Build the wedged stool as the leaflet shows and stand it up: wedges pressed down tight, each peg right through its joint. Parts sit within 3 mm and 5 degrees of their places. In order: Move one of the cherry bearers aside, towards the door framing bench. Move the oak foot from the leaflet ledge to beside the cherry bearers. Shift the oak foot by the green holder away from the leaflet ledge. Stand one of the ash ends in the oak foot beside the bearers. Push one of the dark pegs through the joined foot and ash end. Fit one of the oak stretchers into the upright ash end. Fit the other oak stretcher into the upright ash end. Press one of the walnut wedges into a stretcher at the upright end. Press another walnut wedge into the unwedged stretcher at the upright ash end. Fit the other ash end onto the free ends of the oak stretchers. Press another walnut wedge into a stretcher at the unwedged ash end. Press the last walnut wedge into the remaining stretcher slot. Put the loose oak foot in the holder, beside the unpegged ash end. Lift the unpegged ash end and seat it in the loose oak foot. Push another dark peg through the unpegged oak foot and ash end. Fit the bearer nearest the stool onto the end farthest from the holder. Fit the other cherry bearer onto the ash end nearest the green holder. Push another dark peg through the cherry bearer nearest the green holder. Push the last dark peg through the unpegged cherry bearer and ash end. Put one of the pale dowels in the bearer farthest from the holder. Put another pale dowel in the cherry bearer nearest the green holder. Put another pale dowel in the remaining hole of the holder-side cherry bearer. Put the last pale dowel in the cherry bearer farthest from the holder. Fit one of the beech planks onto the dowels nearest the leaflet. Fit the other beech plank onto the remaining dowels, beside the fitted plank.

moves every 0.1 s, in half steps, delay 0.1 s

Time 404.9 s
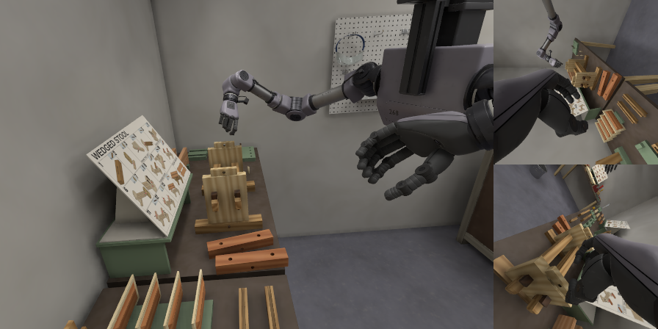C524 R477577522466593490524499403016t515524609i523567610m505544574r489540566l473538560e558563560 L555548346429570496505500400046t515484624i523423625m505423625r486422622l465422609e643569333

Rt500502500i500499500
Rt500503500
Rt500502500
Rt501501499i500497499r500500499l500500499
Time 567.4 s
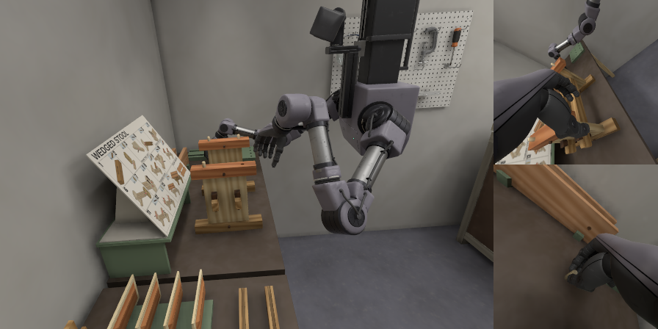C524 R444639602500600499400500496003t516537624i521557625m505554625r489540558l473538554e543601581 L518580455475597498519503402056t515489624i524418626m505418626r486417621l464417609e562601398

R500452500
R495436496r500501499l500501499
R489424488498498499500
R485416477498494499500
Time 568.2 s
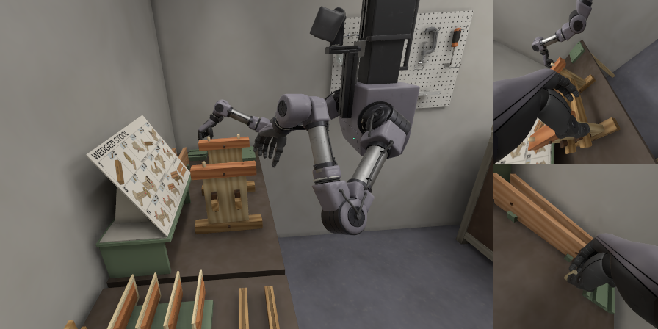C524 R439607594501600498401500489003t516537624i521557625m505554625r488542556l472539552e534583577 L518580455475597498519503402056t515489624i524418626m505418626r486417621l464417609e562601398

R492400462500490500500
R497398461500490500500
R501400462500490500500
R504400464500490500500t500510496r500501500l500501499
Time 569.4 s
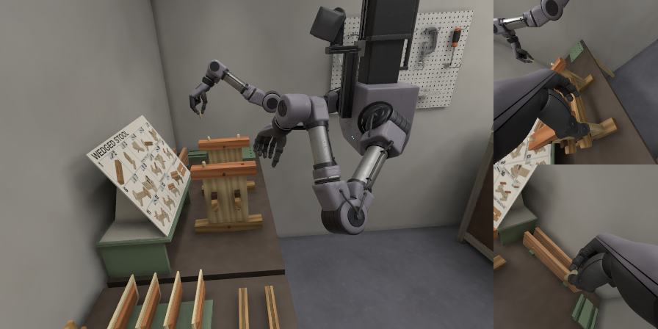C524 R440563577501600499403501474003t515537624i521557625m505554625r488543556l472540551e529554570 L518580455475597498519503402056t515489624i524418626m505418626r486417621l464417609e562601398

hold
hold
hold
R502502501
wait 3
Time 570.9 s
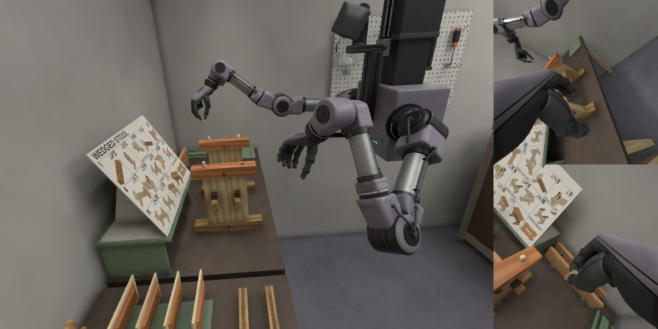C524 R451563537501600499407501463003t515537624i521557625m505554625r488543556l472540551e541554540 L543580424475597496530503405056t515489624i524418626m505418626r486417621l464417609e593601373

Rt500509497m500495497 B454545540
B453546541
B455544540
R500500503500500503500 B458541538
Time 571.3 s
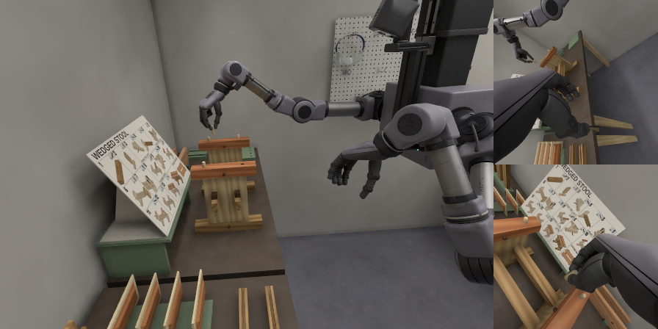C524 R469563495502600499412501452003t515537624i521557625m505554625r488543556l472540551e558554509 L575580394476597493542503409056t515489624i524418626m505418626r486417621l464417609e630601349

B461538534
R500500500500500500500 B466533530
B474526524
B480520518
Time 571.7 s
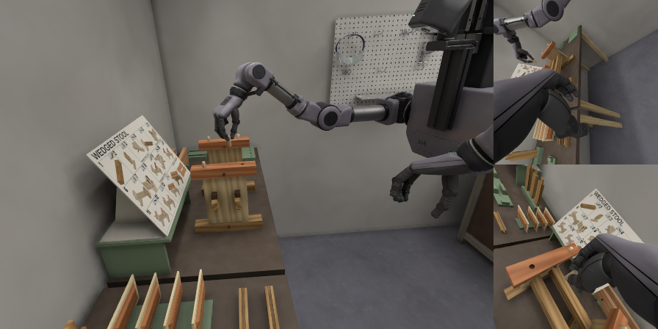C524 R486563466501600499417500444003t515537624i521557625m505554625r488543556l472540551e573554487 L600580375477597490550503414056t515489624i524418626m505418626r486417621l464417609e660601336

B488513511
R499500502
hold
hold
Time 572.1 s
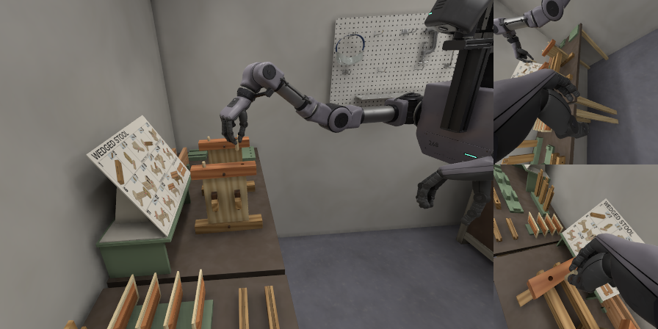C524 R489563460501600499418500442003t515537624i521557625m505554625r488543556l472540551e576555483 L605580371477597490552503415056t515489624i524418626m505418626r486417621l464417609e666601333

hold
hold
hold
hold
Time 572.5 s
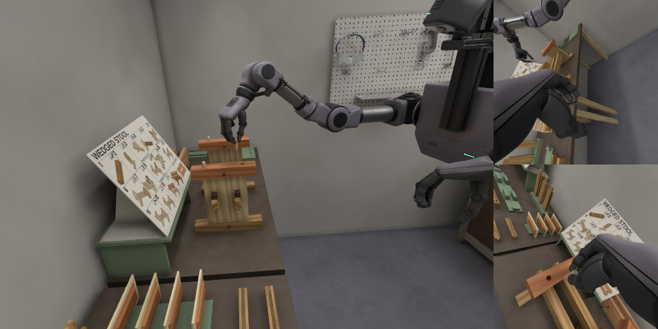C524 R489563460501600499418500442003t515537624i521557625m505554625r488543556l472540551e576555483 L605580371477597490552503415056t515489624i524418626m505418626r486417621l464417609e666601333

hold
R503502497499496502500
R506504492499494502500
R514510486499488504500
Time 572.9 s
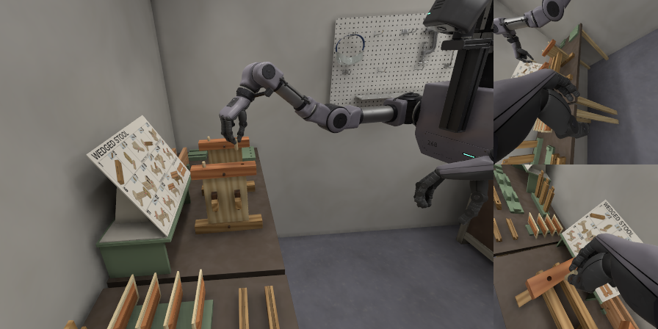C524 R490563459500600499420499440003t515537624i521557625m505554625r488543556l472540551e576556483 L605580371477597490552503415056t515489624i524418626m505418626r486417621l464417609e666601333

R520516480499482507500
R520526480498482506500
R516532484497486503500
R509530492499492502500
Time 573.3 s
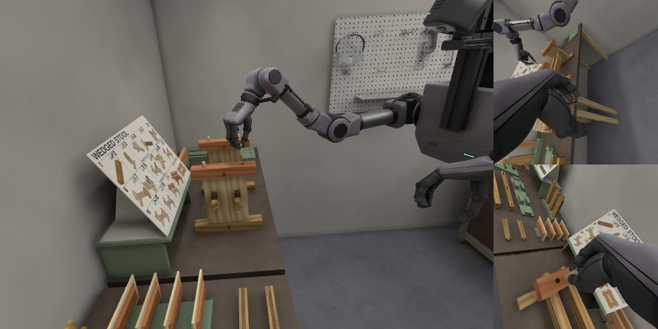C524 R494569455496600497428495431003t515537624i521557625m505554625r488543556l472540551e577566482 L605580371477597490552503415056t515489624i524418626m505418626r486417621l464417609e666601333

R504524495
hold
R500502500
hold
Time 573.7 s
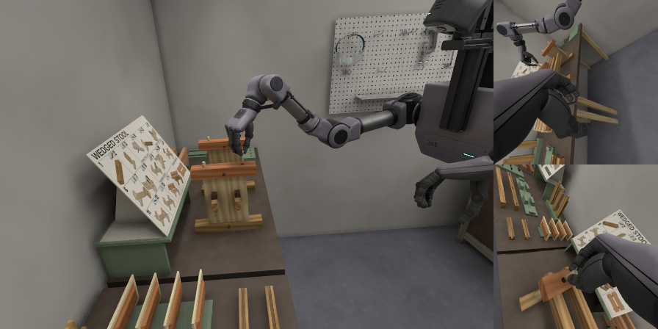C524 R494572454495600497429495430003t515537624i521557625m505554625r488543556l472540551e578570482 L605580371477597490552503415056t515489624i524418626m505418626r486417621l464417609e666601333

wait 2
R500504500
R499506502
R499508502500502497500
R500510500
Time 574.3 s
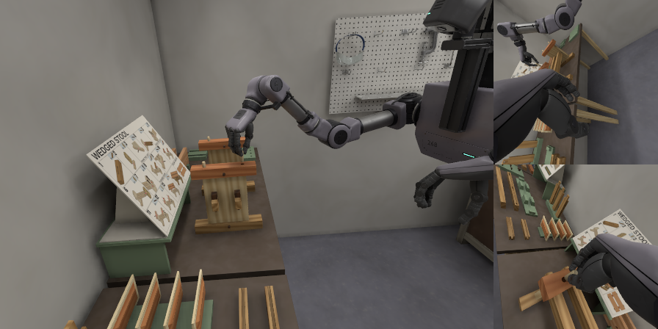C524 R494573455496600497428495430003t515537624i521557625m505554625r488543556l472540551e578570482 L605580371477597490552503415056t515489624i524418626m505418626r486417621l464417609e666601333

R500510500498502499500t501509497
R500510500
R500510500
R500510500
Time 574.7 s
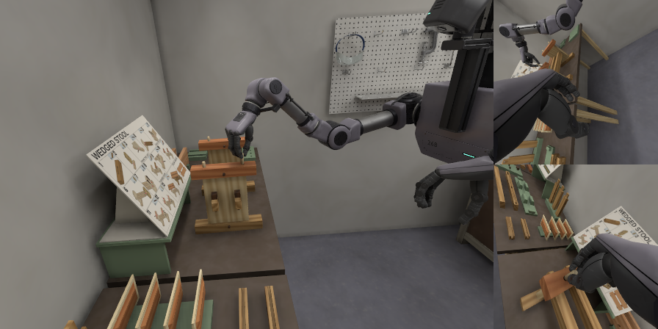C524 R494575455497600496427495431003t515537624i521557625m505554625r488543556l472540551e578572483 L605580371477597490552503415056t515489624i524418626m505418626r486417621l464417609e666601333

R500510500
R500510500
R500512500
R500512500
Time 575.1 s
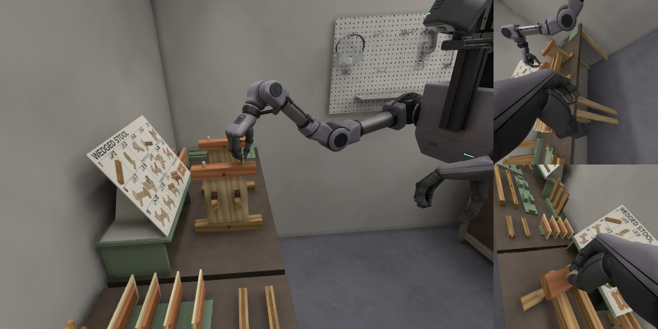C524 R494577455497600496427495431003t515537624i521557625m505554625r488543556l472540551e578574483 L605580371477597490552503415056t515489624i524418626m505418626r486417621l464417609e666601333

R500510500
R500508500
R500508500
R500508500
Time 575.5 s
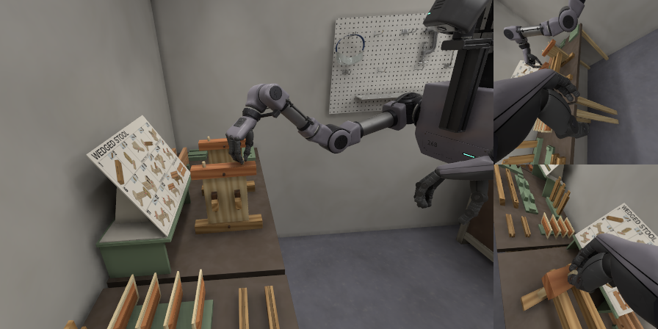C524 R494579455497600496427495431003t515537624i521557625m505554625r488543556l472540551e578575483 L605580371477597490552503415056t515489624i524418626m505418626r486417621l464417609e666601333

hold
hold
Rt501505499i500497499m500498499
Rt500501500i500500501m500500501
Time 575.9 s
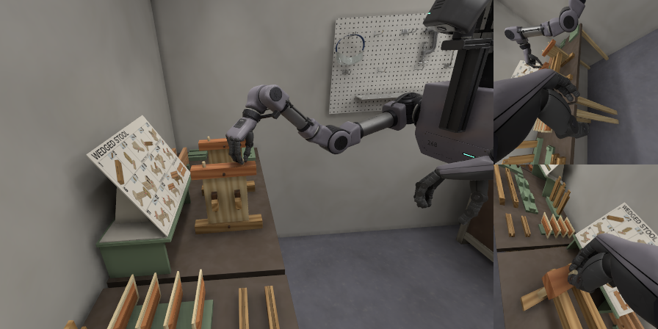C524 R494580455497600496427495431003t515537624i521557625m505554625r488543556l472540551e579576483 L605580371477597490552503415056t515489624i524418626m505418626r486417621l464417609e666601333

Rt500499500i500501500m500501500
hold
Rt500499499i500501499m500501499
Rt500499500m500501500
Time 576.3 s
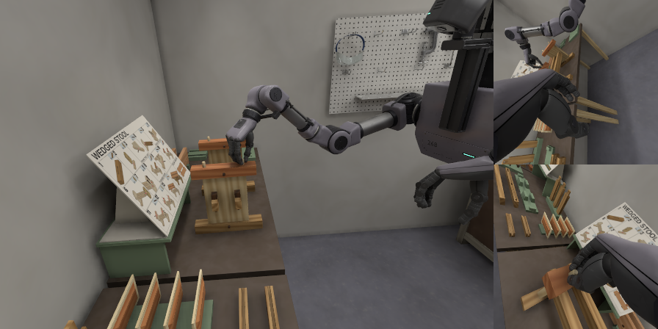C524 R494580455497600496427495431007t515535624i521559625m505556625r488543556l472540551e579576483 L605580371477597490552503415056t515489624i524418626m505418626r486417621l464417609e666601333

Rt500495500i500505500m500506500
Rt500491501i501508500m500511500r500498504l500499504
Rt500490500i501505500m500509500r500497506
Rt499491500m500504500r500497507l500499504
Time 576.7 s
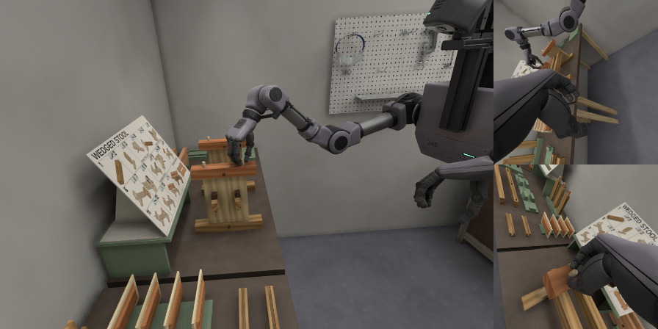C524 R494580455497600496427495431021t515529624i522565625m505565625r488541560l472539554e579576483 L605580371477597490552503415056t515489624i524418626m505418626r486417621l464417609e666601333

Rt499493501r500499506l500499504
Rl500499504
Rt500497501l500499503
Rt500499501r500500501l500499502
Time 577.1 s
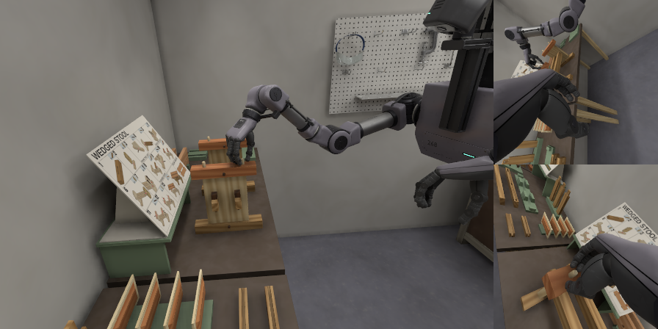C524 R494580455497600496427495431026t515524624i522565625m505566625r489540565l473538558e579575483 L605580371477597490552503415056t515489624i524418626m505418626r486417621l464417609e666601333

hold
R500498500t500500501
R500488500t500501500
R502470501
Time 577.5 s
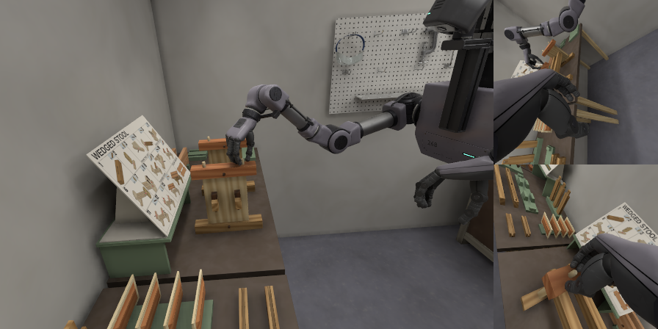C524 R494579455497600496427495431026t515524625i522565625m505566625r489540566l473538559e578575483 L605580371477597490552503415056t515489624i524418626m505418626r486417621l464417609e666601333

R502448501t500503499
R500446503t500503499
R502458501
R502476501
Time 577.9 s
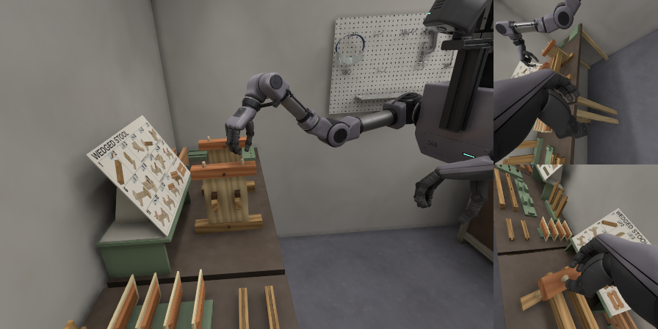C524 R494569455497600496427495431023t515528624i522565625m505566625r489540566l473538559e577567483 L605580371477597490552503415056t515489624i524418626m505418626r486417621l464417609e666601333

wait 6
R499500502
hold
hold
hold
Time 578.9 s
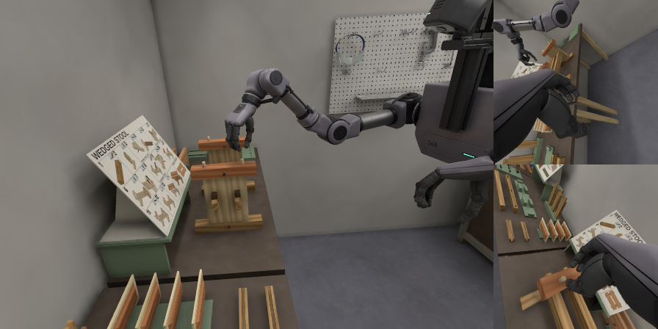C524 R494568455497600496427495431022t515528624i522565625m505566625r489540566l473538559e577566483 L605580371477597490552503415056t515489624i524418626m505418626r486417621l464417609e666601333

Rt500498500i500504500m500503500r500500502l500500502
Rr500500503
Ri500504500m500503500l500500502
Ri500505500m500504500r500500503l500500502
Ri500505500m500504500r500501503l500500502
Ri500505501m500504501r500501503l500500502
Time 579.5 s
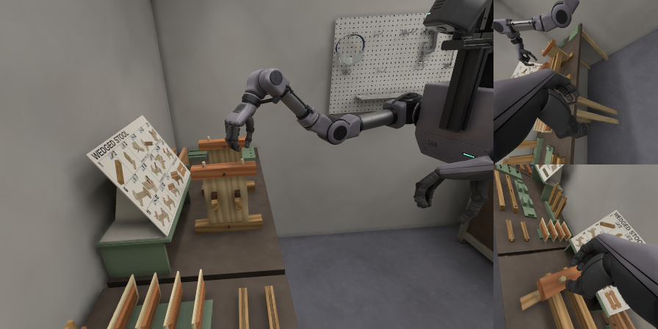C524 R494568455497600496427495431030t515526624i523571625m505570625r489540570l473537562e577566483 L605580371477597490552503415056t515489624i524418626m505418626r486417621l464417609e666601333

Ri500505501m500504501r500501503l500500502
Ri500505500m500504500r500501503l500501503
Rm500503500r500501503
Ri500504500m500503500r500501503l500501503
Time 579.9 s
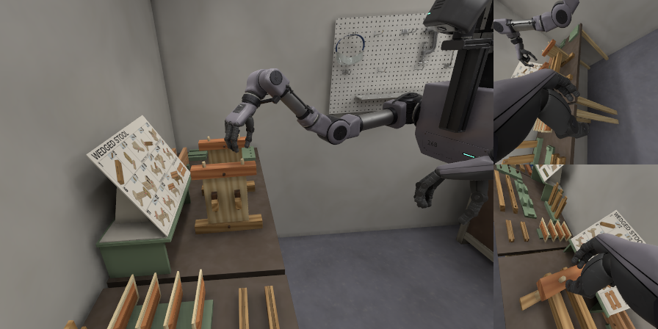C524 R494568455497600496427495431036t515526624i523579625m505576625r489541575l473538566e577566483 L605580371477597490552503415056t515489624i524418626m505418626r486417621l464417609e666601333

Ri500505500m500504500r500501503
Rm500504500r500501503l500501503
Ri500502500m500504500r500501503
R497500503498504499500m500504500r500501503l500501503
R492500509497508497500r500501503
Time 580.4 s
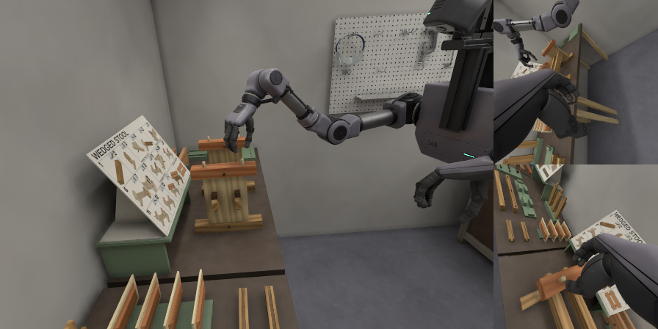C524 R494568455497600496427495432041t515526624i524583626m505581625r489543579l473539569e577566483 L605580371477597490552503415056t515489624i524418626m505418626r486417621l464417609e666601333

R485500518493514496500r500501503l500501503
R479500525488518495500r500502503
R477500528488522495500r500502503l500501503
R477500528488522495500r500502503l500501503
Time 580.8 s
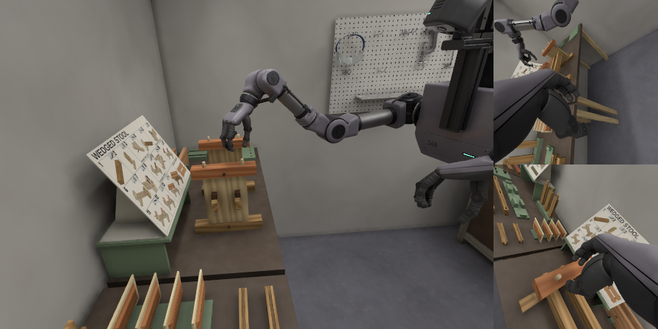C524 R491568459499599490420493441042t515526624i524583626m505583625r489544582l473540573e576565486 L605580371477597490552503415056t515489624i524418626m505418626r486417621l464417609e666601333

R482500521491516495500r500502503
R488500514494510498500r500502503l500501503
R495500506r500502503l500502503
Rr500502503
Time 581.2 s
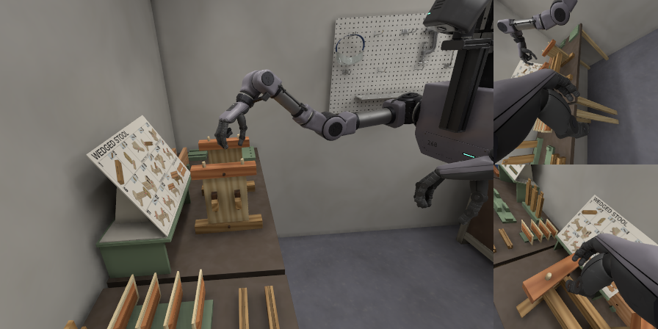C524 R487567463501599484414492450042t515526624i524583626m505583625r489547586l473541576e575564489 L605580371477597490552503415056t515489624i524418626m505418626r486417621l464417609e666601333

R500500500500500500500r500502503l500502502
R500500500r500502503l500502502
Rr500502503l500502502 B501499500
Rr500502503l500502502 B505497498
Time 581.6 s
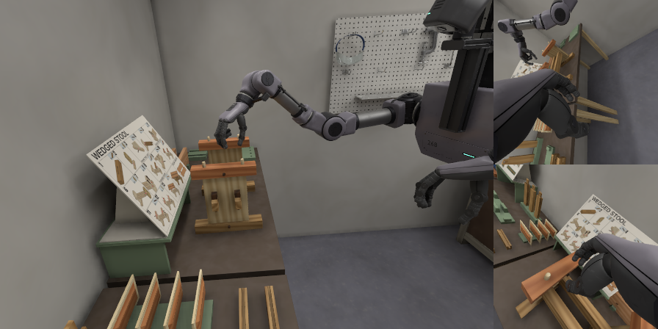C524 R487568463501599484414492450042t515526624i524583626m505583625r488549590l472544579e575564489 L605580371477597490552503415056t515489624i524418626m505418626r486417621l464417609e666601333

Rr500503503l500502502 B512492494
Rr500503503l500502502 B520486490
Rr500503503l500502502 B529481486
Rr500503503l500502502 B536476482
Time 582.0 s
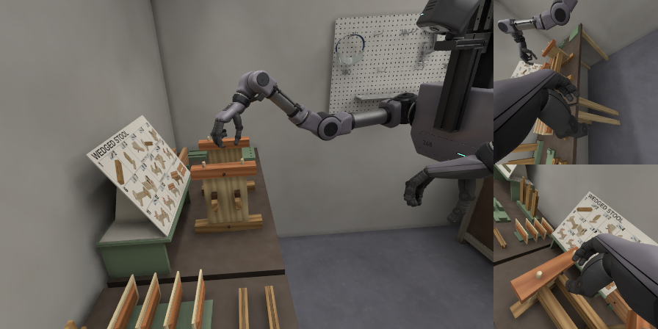C524 R480568470500599484412492452042t515526624i524583626m505583625r488553594l472546582e566564495 L596580375477597490550503414056t515489624i524418626m505418626r486417621l464417609e653601337

Rr500503503l500502502 B542471479
Rr500503502l500502502 B547468477
Rr500503502l500502502 B551465475
Rr500503502l500502502 B553464474
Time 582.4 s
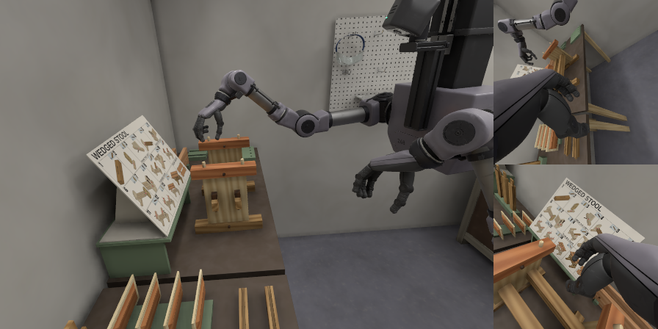C524 R459568490499599484409492458042t515526624i524583626m505583625r488556598l471549584e546564510 L569580388476597492544503410056t515489624i524418626m505418626r486417621l464417609e621601347

Rr500503502l500502502 B555462473
Rr500503502l500503502 B554463473
Rr500503502l499503502 B553463473
Rr500503502l499503502 B550465475
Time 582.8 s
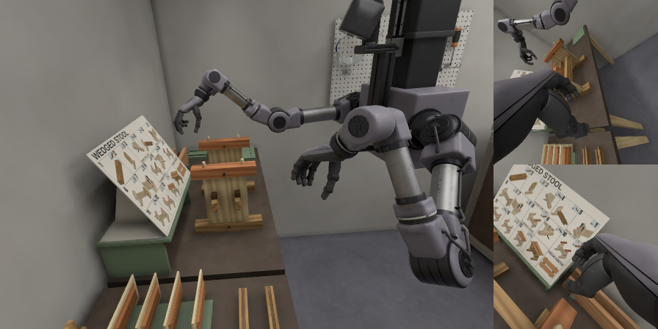C524 R434567518498599484406492466042t515526624i524583626m505583625r488560600l471552587e523564531 L535580407476597494537503407056t515489624i524418626m505418626r486417621l464417609e584601361

Rr500502502l499503502 B546468477
Rl499503502 B541472479
Rr500501502l499503502 B536476482
B529481486
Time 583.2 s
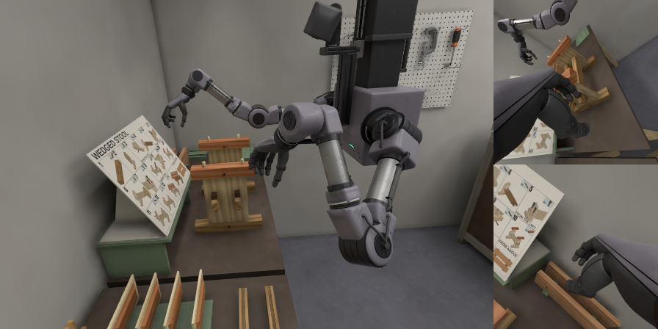C524 R416567542497599484404492472042t515526624i524583626m505583625r487563603l470556590e506564548 L509580425475597496530503405056t515489624i524418626m505418626r486417621l464417609e556601375

Rl500502501 B520487490
Rr500501501l500501501 B512492494
Rr500501501l500501501
Rr500501501l500501501
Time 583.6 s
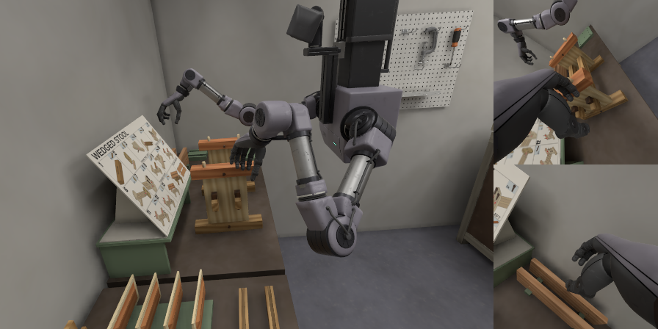C524 R409567552496599484404492475042t515526624i524583626m505583625r487564604l469558591e501564553 L499580432475597496528503404056t515489624i524418626m505418626r486417621l464417609e547601380

Rr500501501l500501501
Rr500501501
Rr500501501l500501501
Rr500501501
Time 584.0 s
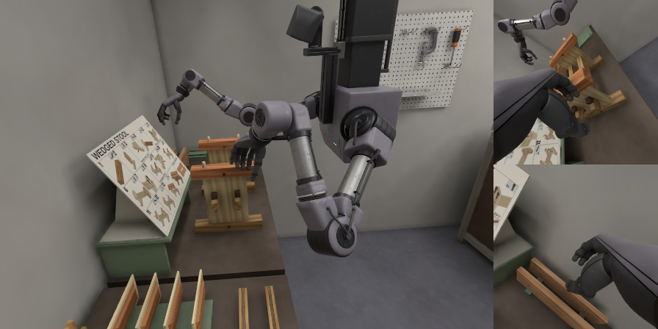C524 R410568552496599484404492475042t515526624i524583626m505583625r487565606l469559592e501564553 L499580432475597496528503404056t515489624i524418626m505418626r486417621l464417609e548601379

hold
Rr500500501l500500501
Rr500500501
Rl500500501
R500504500r500501501l500501501
R497512503500502500500r500501501l500501501
R496528507497504500500r500501501l500501501
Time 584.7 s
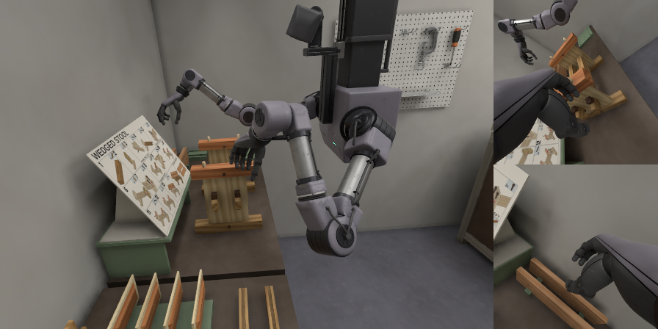C524 R410568552496599484403492475042t515526624i524583626m505583625r487566608l469560594e501565553 L499580432475597496528503404056t515489624i524418626m505418626r486417621l464417609e548601379

R493552512496508499500r500501501l500501501
R492574516493510499500r500501501l500501501
R492586519493512499500r500501501l500501501
R495592522493514499500r500501501l500501501
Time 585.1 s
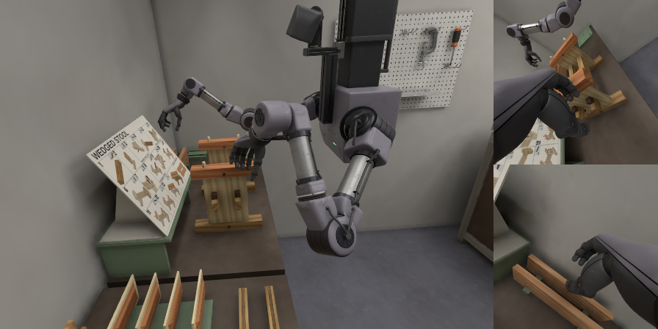C524 R408581555496598481402492481042t515526624i524583626m505583625r487567609l469561596e503576556 L499580432475597496528503404056t515489624i524418626m505418626r486417621l464417609e548601379

R498594524493514499500r500501501l500501501
R502596525493514499500r500501501l500501501
R505588522493512499500r500501501l500501501
R506576518496510499500l500501501
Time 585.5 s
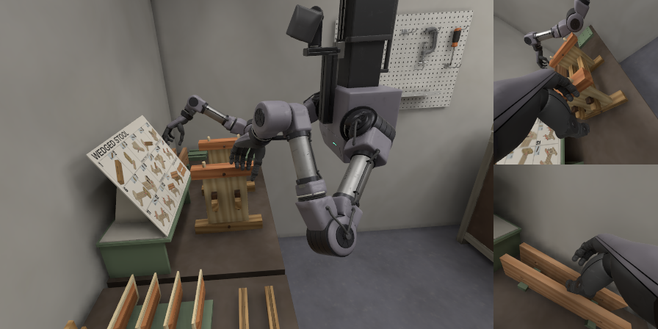C524 R408601560494597476401492492042t515526624i524583626m505583625r487568610l469562597e508590559 L499580432475597496528503404056t515489624i524418626m505418626r486417621l464417609e548601379

R505552512497508500500r500501501l500501501
R504530508
R502514504500502500500r500501501l500501501
hold
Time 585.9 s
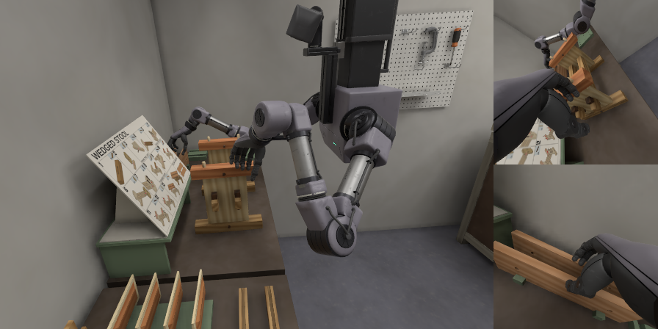C524 R409612562493596474400492497042t515526624i524583626m505583625r487569611l468563598e510595560 L499580432475597496528503404056t515489624i524418626m505418626r486417621l464417609e548601379

Rr500501501l500501501
Rl500501501
Rr500501501
R500500500l500501501
Rr500501501
R501500498l500501501
Rr500501501l500501501
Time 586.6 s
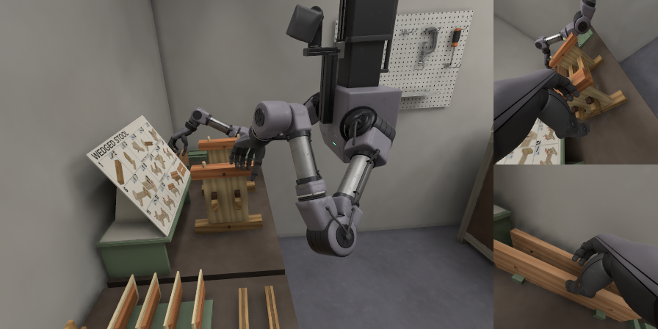C524 R409612562493596474400492497042t515526624i524583626m505583625r487571613l468566600e510595560 L499580432475597496528503404056t515489624i524418626m505418626r486417621l464417609e548601379

Rl500501501
Rr500501501l500501501
Rr500503503l499503502
R499506502
R499516502r500503502l499503502
R499532502498500499500r500503502l499503502
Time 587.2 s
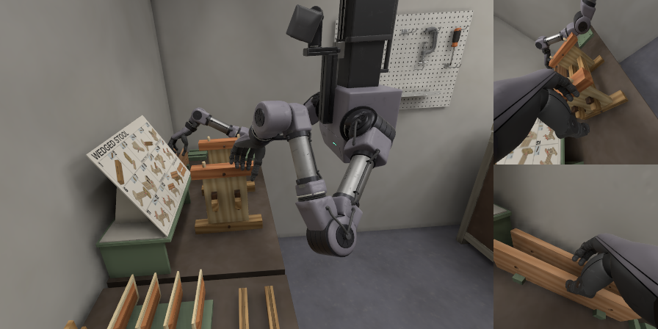C524 R409613562493596474400492497042t515526624i524583626m505583625r487575617l467569603e511596560 L499580432475597496528503404056t515489624i524418626m505418626r486417621l464417609e548601379

R497548500r500503502l499503502
R497554500r500503502l499504501
R500556500r500503502l499504501
R501550498r500503502l499504501
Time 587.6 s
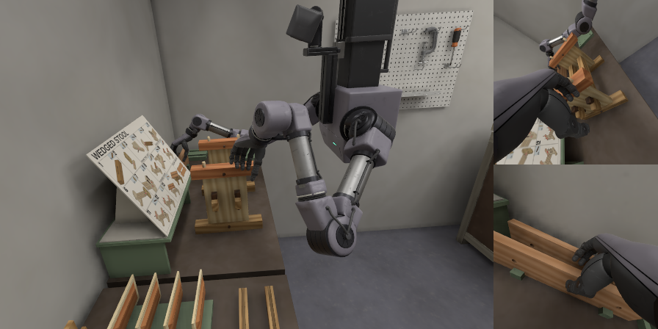C524 R408623562494596474400493497042t515526624i524583626m505583625r486579619l466574605e512599560 L499580432475597496528503404056t515489624i524418626m505418626r486417621l464417609e548601379

R501540498r500503502l499503501
R500526500r500503501l499503501
R500520500l499503501
R500512500l499503501
